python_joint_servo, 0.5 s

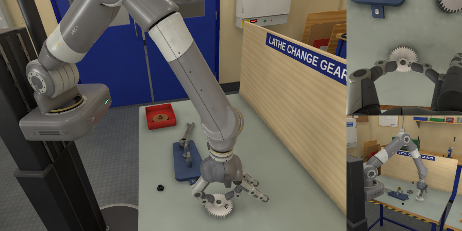R joints 15 46 -3 103 -6 36 -44, 575 -162 33, 0 0 -100, 97 25 0, 32, tips 0 -29 158, 30 123 159, 0 26 160, -30 125 157. Torso joints 860. Base. Camera 544 -642 619, -15 85 -51, 99 12 -9
arm.servo_j([0.267, 0.803, -0.048, 1.799, -0.097, 0.634, -0.770])
arm.gripper.move(0.032)
arm.move_thumb(0.000, -0.029, 0.158)
arm.move_index(0.030, 0.123, 0.159)
arm.move_middle(0.000, 0.026, 0.160)
arm.move_ring(-0.030, 0.125, 0.157)
torso.move(0.860)
base.move(0.000, 0.000, 0.000)

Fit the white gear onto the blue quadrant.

arm.servo_j([0.269, 0.822, -0.046, 1.796, -0.090, 0.610, -0.764])
arm.move_index(0.030, 0.125, 0.156)
arm.move_ring(-0.030, 0.124, 0.157)
